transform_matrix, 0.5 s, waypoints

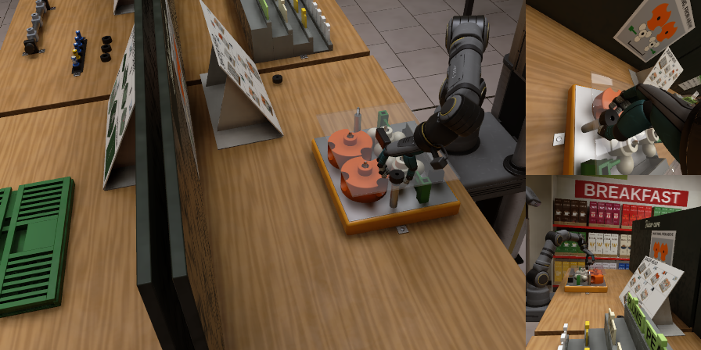R 370 309 140, 0 0 -100, 75 -67 0, 34, tips 12 17 105, 17 65 105, 2 62 106. Base. Camera 756 1114 949, -9 -74 -67, -98 19 -8
matrix: 0.666 0.746 -0.001 0.370 0.746 -0.666 0.001 0.309 -0.001 -0.001 -1.000 0.140; gripper: 0.034; thumb: 0.012 0.017 0.105; index: 0.017 0.065 0.105; middle: 0.002 0.062 0.106
base: 0.000 0.000 0.000

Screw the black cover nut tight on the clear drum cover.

matrix: -0.485 0.874 -0.009 0.367 0.874 0.485 -0.005 0.307 0.000 -0.010 -1.000 0.140; gripper: 0.040; thumb: 0.013 0.013 0.105; index: 0.018 0.065 0.105; middle: 0.003 0.066 0.106
